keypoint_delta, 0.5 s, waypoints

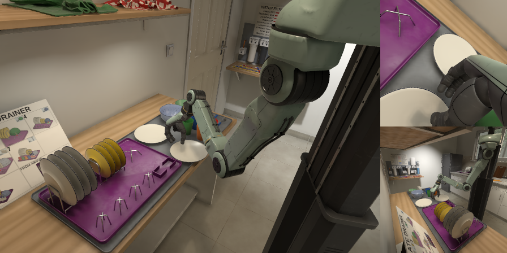R -7 680 977, 18 98 -11, -84 21 50, 41, tips 19 26 149, 31 86 150, 8 87 150, -13 48 80. Base. Camera 726, 5 52 85, 100 -9 0

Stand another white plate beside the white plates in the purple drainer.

R594458457463518519445493510t500500500i500501500m500500500r500500500 B500500500
